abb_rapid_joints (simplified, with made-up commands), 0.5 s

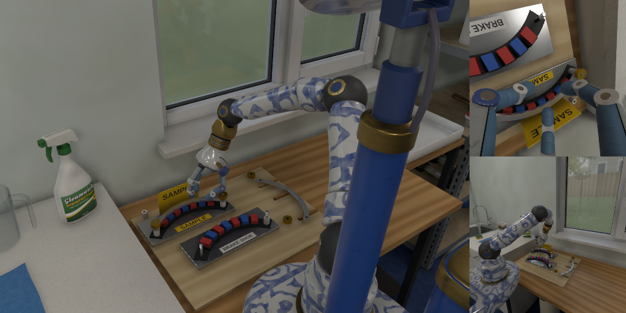R joints 46 55 60 94 -24 55 -32, 555 40 155, -1 43 -90, 70 65 30, 39, tips 0 -28 146, 24 14 146, -23 14 146. Torso joints 569. Base. Camera -281 491 905, 69 -47 -55, -56 -83 1
MoveAbsJ [46.3,55.0,59.8,93.7,-24.4,54.5,-31.8], v10, fine, tool0;
g_MoveTo 39.1;
Set_thumb [0.0,-27.7,146.0];
Set_index [24.2,13.9,145.7];
Set_middle [-23.4,13.6,146.0];
Set_torso [568.8];
Set_base [0.0,0.0,0.0];

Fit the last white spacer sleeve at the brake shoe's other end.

MoveAbsJ [14.8,63.1,51.7,61.4,-39.6,68.1,-43.7], v300, fine, tool0;
g_MoveTo 19.7;
Set_thumb [0.0,-23.4,146.5];
Set_index [20.7,11.7,146.8];
Set_middle [-19.4,11.2,146.9];
Set_base [-0.2,0.0,0.0];
